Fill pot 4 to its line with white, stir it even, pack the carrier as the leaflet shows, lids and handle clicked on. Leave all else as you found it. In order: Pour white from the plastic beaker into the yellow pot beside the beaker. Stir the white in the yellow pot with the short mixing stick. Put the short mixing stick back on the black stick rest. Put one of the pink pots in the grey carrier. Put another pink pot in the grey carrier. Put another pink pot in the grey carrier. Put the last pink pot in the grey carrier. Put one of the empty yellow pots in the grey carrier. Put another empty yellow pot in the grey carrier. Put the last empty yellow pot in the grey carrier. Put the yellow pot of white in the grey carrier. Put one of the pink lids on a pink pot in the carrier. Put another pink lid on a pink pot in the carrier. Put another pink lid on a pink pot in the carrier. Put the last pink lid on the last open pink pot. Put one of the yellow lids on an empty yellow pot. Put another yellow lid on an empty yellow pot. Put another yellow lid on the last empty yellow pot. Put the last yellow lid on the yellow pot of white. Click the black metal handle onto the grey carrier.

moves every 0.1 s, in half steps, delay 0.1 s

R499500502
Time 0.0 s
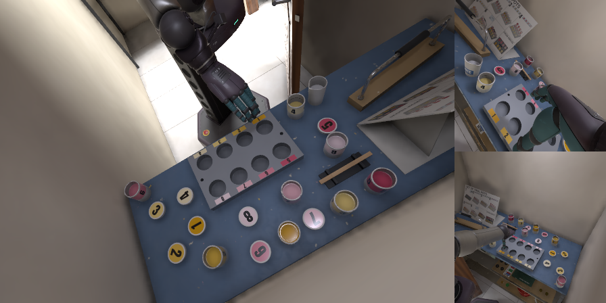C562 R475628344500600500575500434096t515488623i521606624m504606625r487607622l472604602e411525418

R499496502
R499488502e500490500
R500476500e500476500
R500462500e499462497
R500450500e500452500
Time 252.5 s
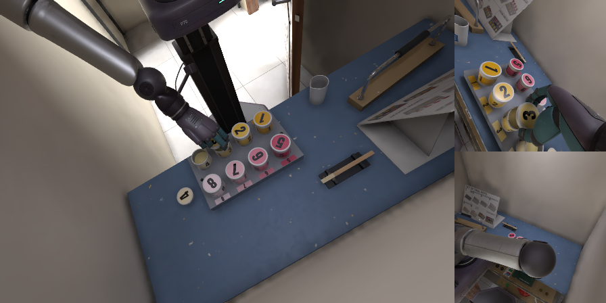C562 R453644326500600500580500440050t515514624i524579625m506579625r490542556l478542551e372530364

R502516502e496520497
hold
hold
hold
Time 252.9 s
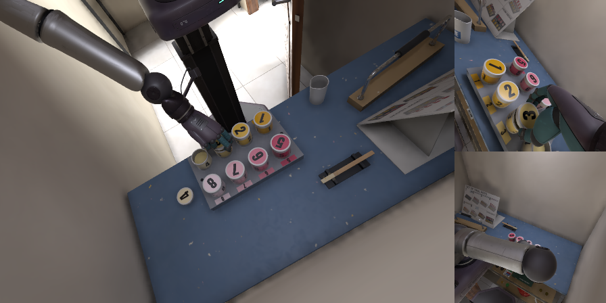C562 R454649327500600501580500440050t515514624i524579625m506579625r490542556l478542551e371535363

R500502502
R500506502
R499510504
R499512504
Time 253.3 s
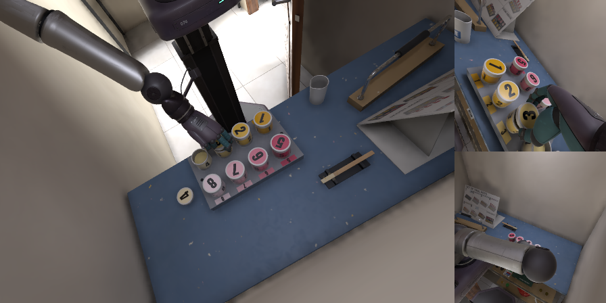C562 R454649327500600501580500440050t515514624i524579625m506579625r490542556l478542551e371536363

R500514502
R500514502
R500514502
hold
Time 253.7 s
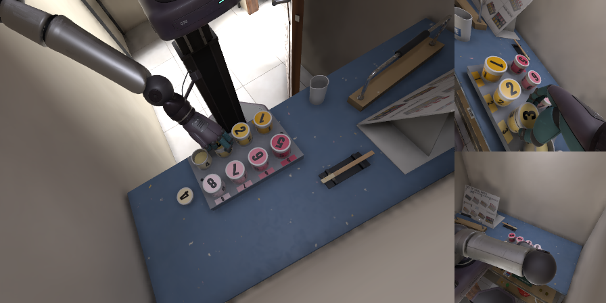C562 R454651327500600501580500440050t515514624i524579625m506579625r490542556l478542551e370538363

hold
hold
hold
R502506500
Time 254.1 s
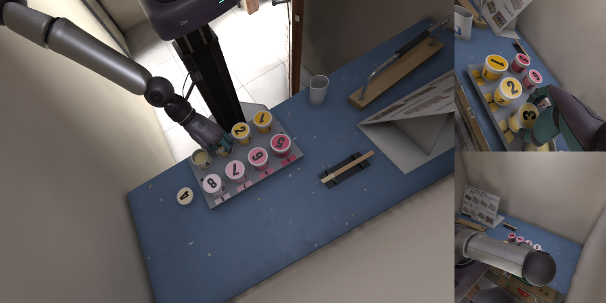C562 R454652327500600501580500440050t515514624i524579625m506579625r490542556l478542551e370539363

R502510500
R502514502
R500518502
R500522502
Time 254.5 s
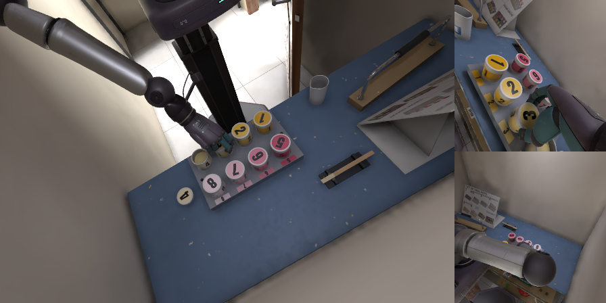C562 R454653327500600500580500441050t515513624i524579625m506579625r490542556l478542551e370540363

R500526502
R500530502
R502500500500500500500
R502488498
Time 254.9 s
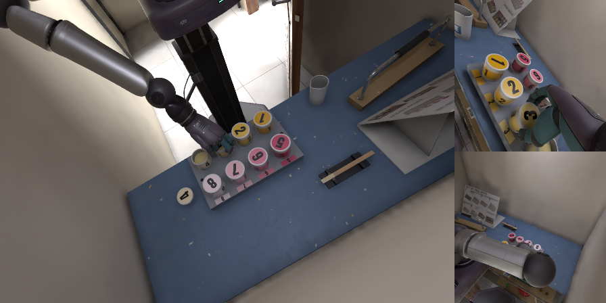C562 R454655327500600501580500440047t515515624i524577625m506578624r490542556l478542551e370542363

hold
hold
R500496502
hold
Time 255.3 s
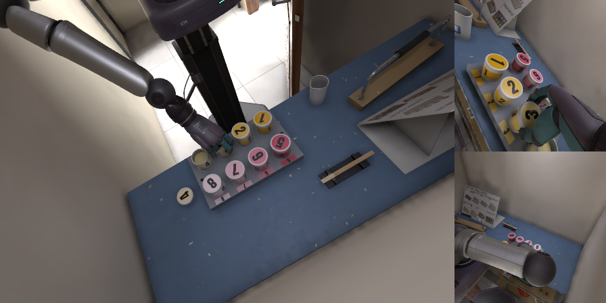C562 R454654327500600500580500440048t515515624i524577625m506578625r490542556l478542551e370541363

Rt502528494i498486498m500486497r500501499
R500498502500500502500t501513498i499494499m500494499r500501500
R500496502t500499500i500501500m500501500r500499500
Rt500497500i500502500m500502500r500499500
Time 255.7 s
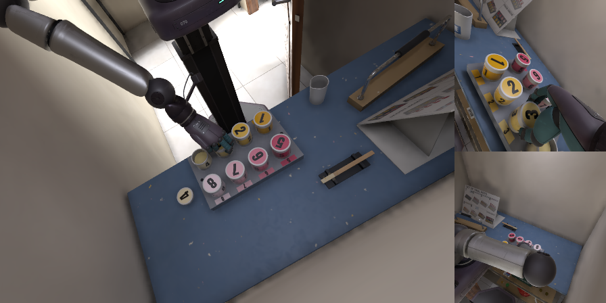C562 R454653327500600500580500441048t515515624i524577625m506578625r490543556l478542551e370541363

Rt500496500i500504500m500504500
Rt500488500i500512500m500513500r500500503l500499501
Rt500486500i499516500m500517500r500499504l501498505
Rt500491500i499511500m500510500r500501505l500499504
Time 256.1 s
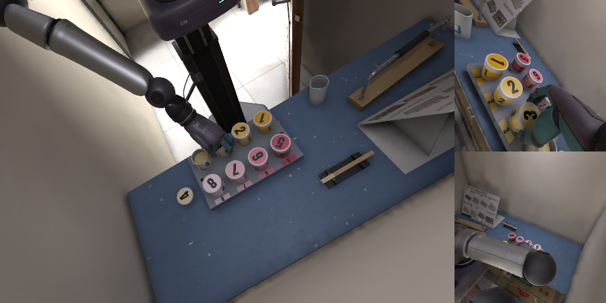C562 R454653327500600500580501441061t515508624i524584626m506585625r490541557l478542551e370540363

Rt500498500i499503500m500501500r500499505l501498504
R500492502t500496500i500504500m500503500r500499505l501498503
R500466500l501499503
R491444492500502500500r500500502
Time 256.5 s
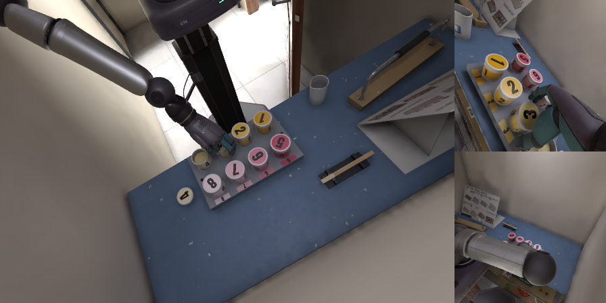C562 R454653327500600500580501440081t514499624i523595626m506595625r490540563l479539557e371540363

R467438468500510500500r500500501l500500501
R439450442500518500500r500500501l500500501
R417476420500524500500l500500501
R407498410500526500500
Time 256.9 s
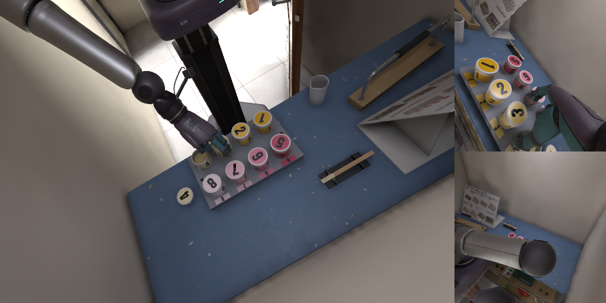C562 R449644322500600500577501437088t514495624i524598626m506598625r490540565l479539559e373527364

R405512405500528500500
R405518405500530500500
R407526408498528500500
R414538415498526500500
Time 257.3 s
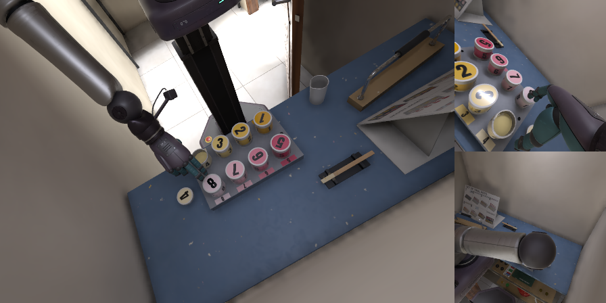C562 R433645306500600501566501425088t514495624i524598626m506598625r490540566l479539559e375523363

R431560433498520500500
R452576453500516500500
R472584475
R488574490
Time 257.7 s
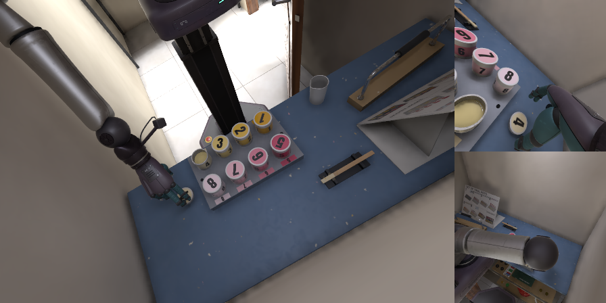C562 R420654293501600501556500417088t514495624i524598626m506598625r490540566l479539559e375531359

R496546499498502502500
R500520502
hold
hold
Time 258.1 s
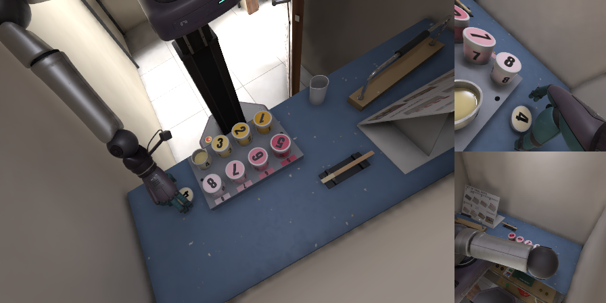C562 R418664292500600500554500416088t514495624i524598626m506598625r490540566l479539559e373541358

hold
hold
hold
hold
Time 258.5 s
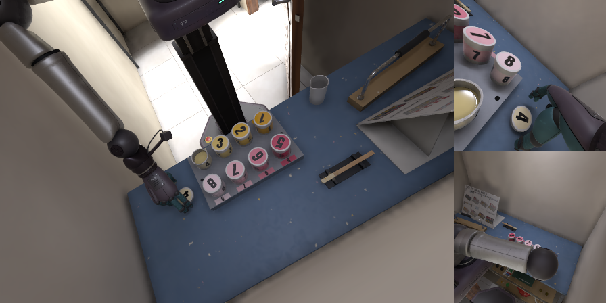C562 R418664292500600500554500416088t514495624i524598626m506598625r490540566l479539559e373542359

R502498500
hold
hold
R502498502
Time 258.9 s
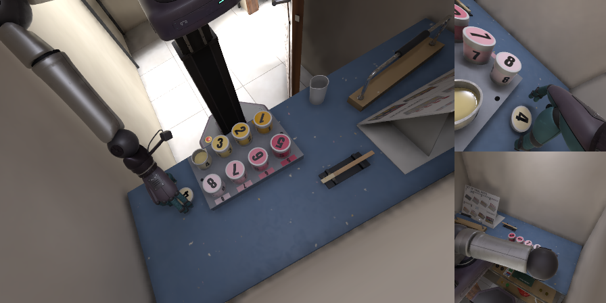C562 R418664291500600500554500416088t514495624i524598626m506598625r490540566l479539559e373542358

hold
Rt501502500i500498500m500498500
R502510502t501510500i500490500m500495500
R502524502t500505500m500495500
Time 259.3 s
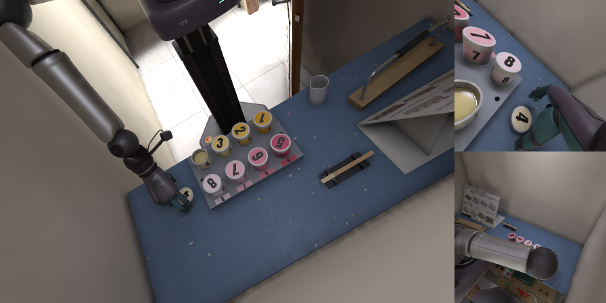C562 R418663291500600500554500416087t515496624i524598626m506598625r490540566l479539559e373542358

R501538504t500504500i500496500m500495500
R501542504t500503500i500498500m500495500
R502534502t500501500i500499500m500499500
Rt500510500i500494500m500496500r500500499l500500499
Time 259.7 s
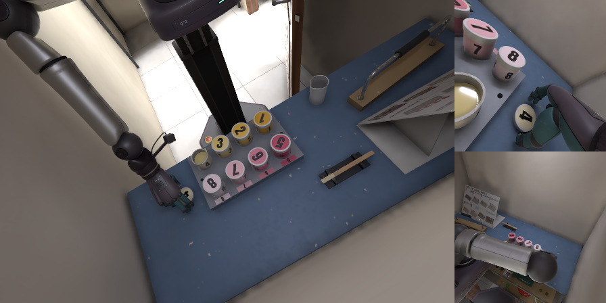C562 R418669292500600500554500416073t515503624i524590626m506591625r490540566l479539559e373547358

R502506502t500503500i500499500m500498500r499500500l500501500
Rt500500499i500501500r500500501l500500501
Rt500497500r500500501
Rt500498500
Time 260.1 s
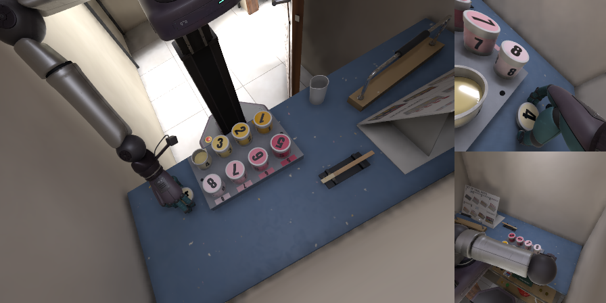C562 R418671292500600500554500416065t515508624i524587626m506589625r490540566l478539559e372550358

Rt500506500i500496500m500495500
R500498500t500505500
Rt500505500i500496500m500495500
Rt500504500i500496500m500495500
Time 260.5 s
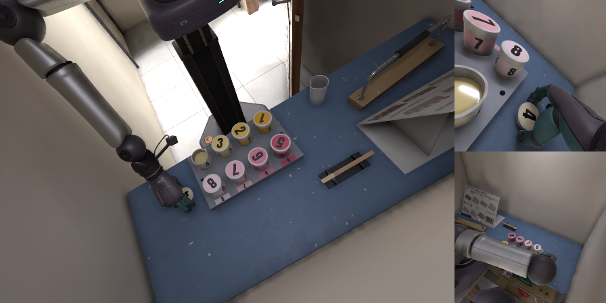C562 R418671292500600500554500416060t515510624i524585626m506585625r490540566l478539560e372550358

Rt500504500i500496500m500495500
Rt500504500i500495500m500495500
Rt500499500i500495500m501500500
Rt500502500i500499500m500499500
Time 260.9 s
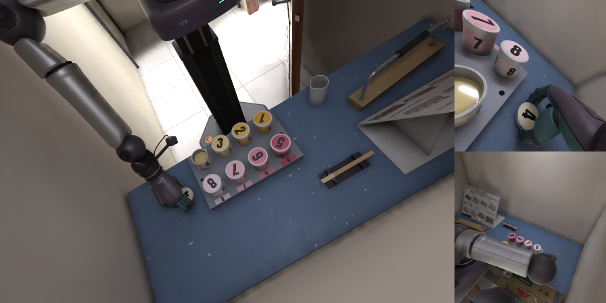C562 R418671291500600500554500416054t515512624i524581626m506581625r490540566l478539560e373550358

Rt501515498i499495499m500493498r500500498l501501498
Rt502528495i499489498m500487497r500500497l501500497
Rt502533493i499485498m500485496r500500497l501500497
Rt502531493i499485498r500500497l501500497
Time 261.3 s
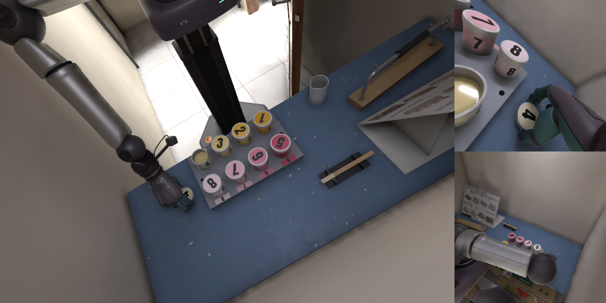C562 R418671291500600500554500416051t515514624i524580625m506580625r490540565l479539558e373550358

Rt502532492i498483497m500483496r500500497
Rr500500497l500500498
Rr500500497l500500498
R502482502
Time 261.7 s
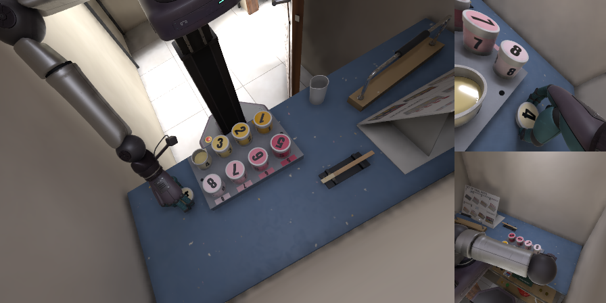C562 R418671291500600500554500416050t515515624i524579625m506580625r490540561l479539555e373550358

R502460502r500501497l500501498
R505430507
R510406514500498500500
R523398533500496500500r500501498l500501499
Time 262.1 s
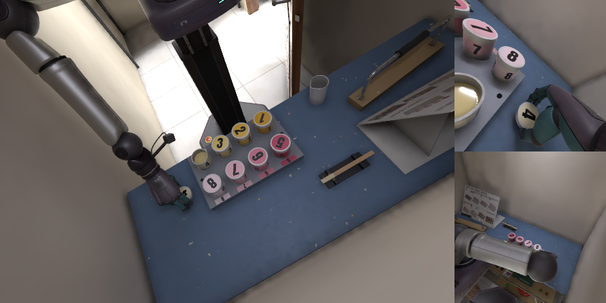C562 R418666292500600500554500416050t515515624i524579625m506580625r490541558l479540553e373544359

R535402553500492500500
R550424574500490500500
R559444588500488500500r499502499l500501499
R566464595500488500500
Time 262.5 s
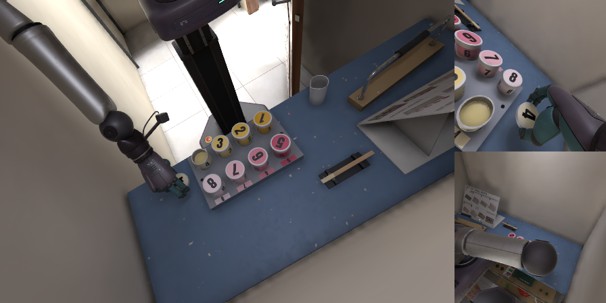C562 R423650299500600500557500418050t515515624i524579625m506580625r490541556l478541552e373529364

R566476597500486500500
R555498579500488500500
R537520554e478540518
R521528528e482544509
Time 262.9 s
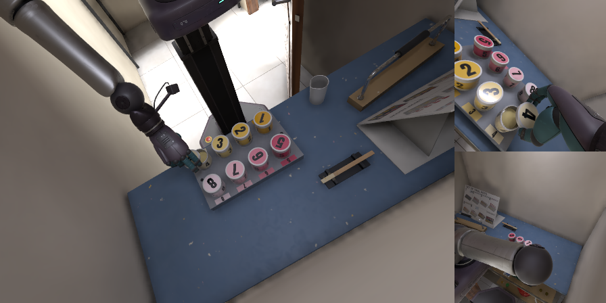C562 R434645315500600499563500422050t515515624i524579625m506580625r490543556l478542551e369527371

R510518514502498500500e491528502
R503506505e498508500
hold
hold
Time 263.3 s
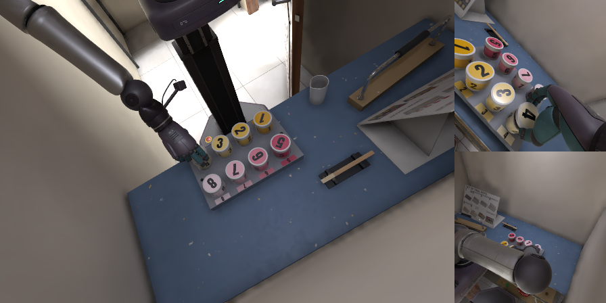C562 R437648318500600500564500423050t515515624i524579625m506580625r490543556l478542551e367533372

hold
R500500502
R499504504
R497510504500500498500
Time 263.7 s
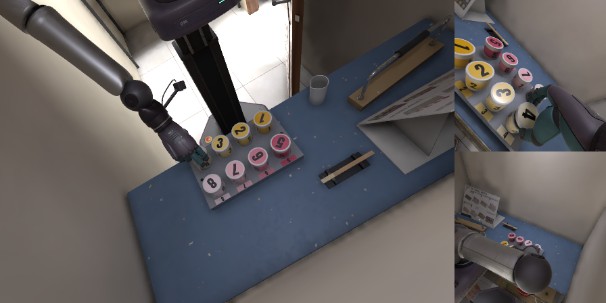C562 R436649318500600500564500423050t515515624i524579625m506580625r490543556l478542551e367533372

R497512504
R500514502
R502514502
R502512500
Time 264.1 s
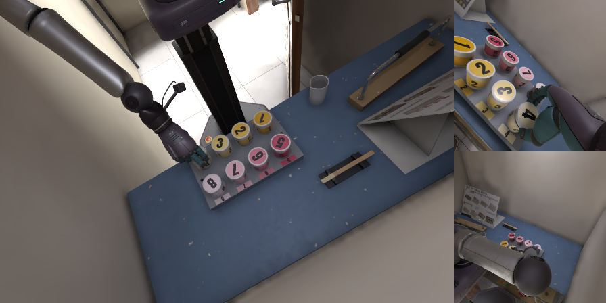C562 R436650318500600500564500423050t515515624i524579625m506580625r490543556l478542551e367535372

R500508500
hold
hold
hold
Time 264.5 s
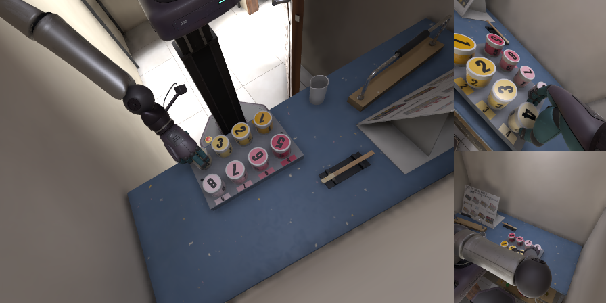C562 R436652318500600500564500423050t515515624i524579625m506580625r490543556l478542551e366536372

R502506502
R502510502
R500514502
R500518502500500502500
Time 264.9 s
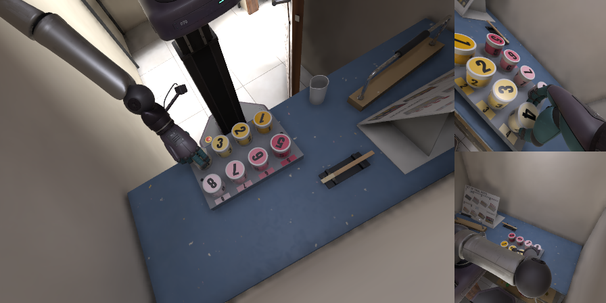C562 R436652318500600500564500423050t515515624i524579625m506580625r490543556l478542551e366537372

R500522502
R500526502
R500530502
R500500500500500500500
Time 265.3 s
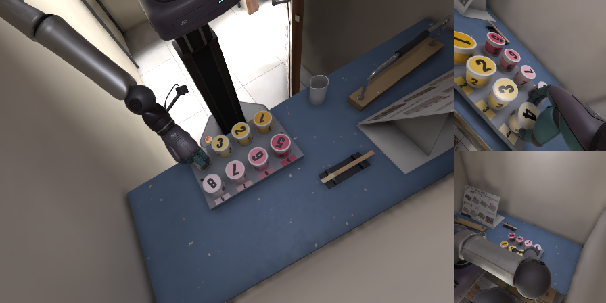C562 R436653318500600500564500423050t515514624i524579625m506579625r490543556l478542551e366538372

hold
hold
hold
hold
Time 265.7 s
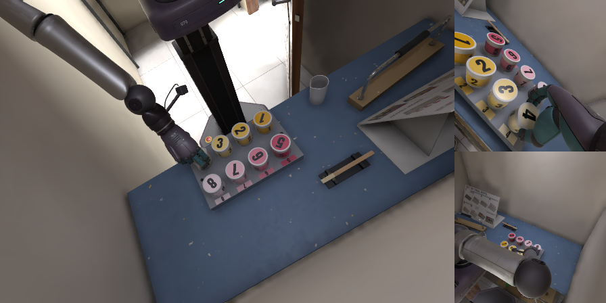C562 R436653318500600500564500423050t515513624i524578625m506579625r490543556l478542551e366537372

hold
R500502502t502530494i498486498m499486497
R499500504t501514499i499494500m500493499
Rt500499500i500501500m500501500
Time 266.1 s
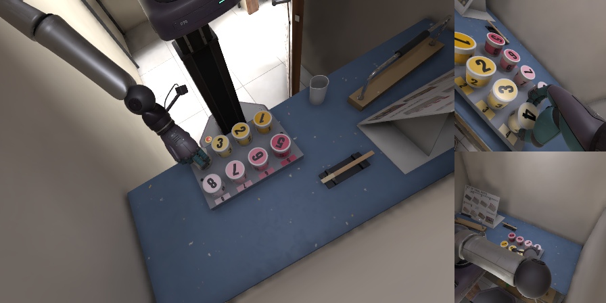C562 R436653318500600499564500424050t515513624i524578625m506579625r490543556l478542551e366537372

R500500502t500497500i500502500m501502500
Rt500496500i500504500m500504500
Rt500488500i500512500m500512500r500499502l500499501
Rt500488500i500514500m500515500r500498506l501498505
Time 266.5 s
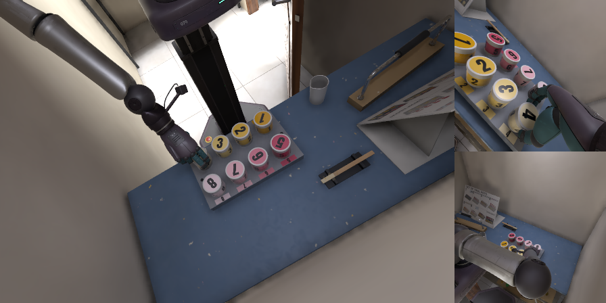C562 R436653318500600500564500423056t515510624i524581625m506582625r490543556l478542551e366537373

Rt500492500i500509500m500509500r500499504l500499503
Rt500498500i500502500m500502500r501497504l501499505
R504486503t500506500i500495500m500495500r500499506l501499505
R508464503t500505500
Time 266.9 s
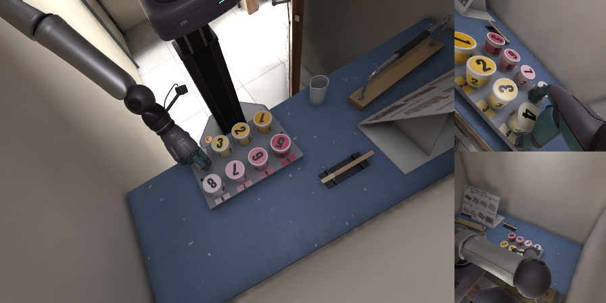C562 R436653318500600500564500423080t515499624i524594625m506594625r490541561l478540555e366537372

R530450512t500505500i500495500m500495500
R564452526t500501500i499500500m500499500
R596466540500502500500t501509500i499496500m500496500r500500499l500500499e506520479
R616476546t500503500i500497500m500497500r501500500l500499500e506550465
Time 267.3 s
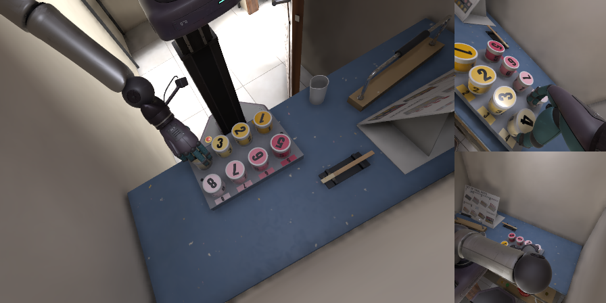C562 R440646320500600500564500423069t515505624i524588625m506589625r490540566l479539560e367532372

R621482549500502500500t501511500i500494500m500494499r500500499l500500499e513568452
R623486549500502500500t500498500i501500500m500499500r500500501l500500501e524578437
R623486549500502500500i500501500e536584427
R623486549500502500500e552586414
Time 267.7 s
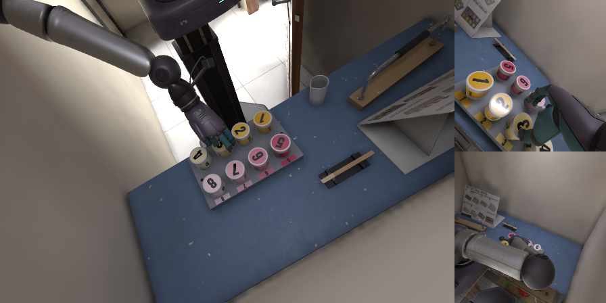C562 R461643328500600500563500423056t516513625i524584625m506584625r490540565l478539559e369542364

R621486549500502500500e571588409
R621486549500502500500e586588406
R621486549500502500500e605582403
R621486551500502500500e621578406
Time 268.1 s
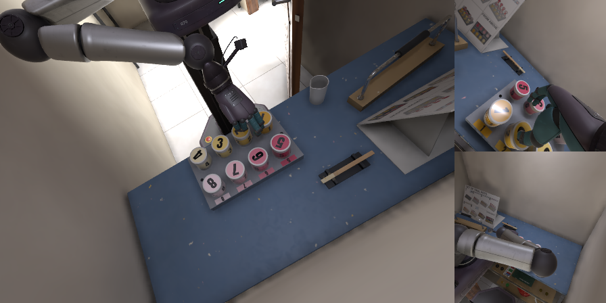C562 R482640336500600500562500422063t515508624i523586625m506585625r490540566l478539560e380557349

R621488551500502500500e636574413
R621488551500502500500e646572425
R621486551500502500500e656566437
R621486551500502500500e662558450
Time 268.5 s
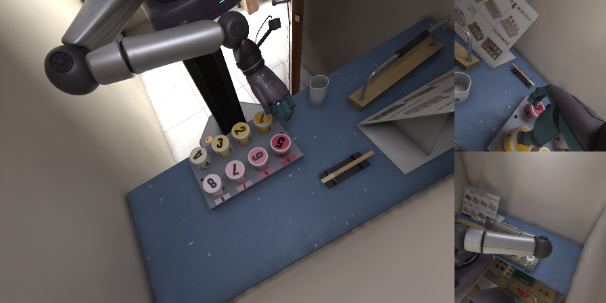C562 R503638344500600500561500421063t515508624i523586625m506585625r490540566l478539560e402570334

R621486551500504500500e663552463
R621486549e661540475
R621486549e661534489
R621486551498502500500e657524498
